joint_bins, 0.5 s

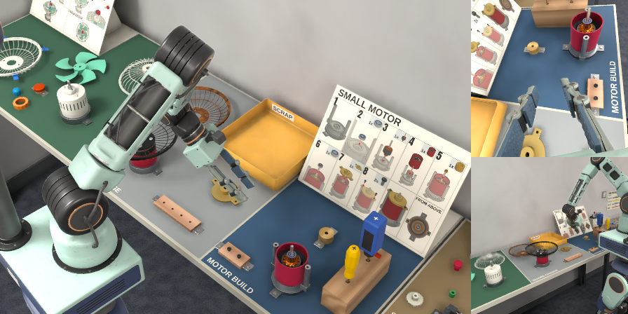R joints 9 46 38 124 -88 68 -23, 468 -10 148, 30 -60 -74, -89 -46 2, 42. Torso joints 440. Base. Camera -315 -905 1418, 46 55 -70, 76 -65 -1

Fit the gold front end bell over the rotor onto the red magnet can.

95 162 134 88 130 133 119 88 128 128 128 128
